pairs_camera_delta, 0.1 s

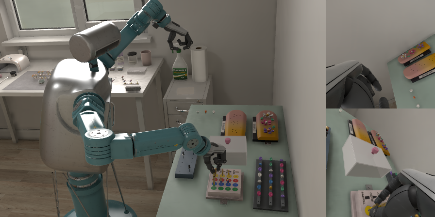R 187 215 1362, 14 87 48, 83 -37 42, 1, tips 15 35 125, 16 58 126, 7 44 69. L 78 -256 1690, 9 89 45, -99 12 -5, 8, tips 18 -31 106, 18 -63 108, 6 -43 74. Base. Camera 879, -9 -89 -45

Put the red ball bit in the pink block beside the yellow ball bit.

R: position x=+0 y=-2 z=-1 grip=+4 thumb thumb_x=+0 thumb_y=-2 thumb_z=+0 index index_x=-1 index_y=+4 index_z=+0 middle middle_x=+0 middle_y=+0 middle_z=+3 | L: grip=+1 index index_x=+1 index_y=+0 index_z=+0 middle middle_x=+0 middle_y=+0 middle_z=+0 | base forward=+0 left=+0 turn_left=+0.0
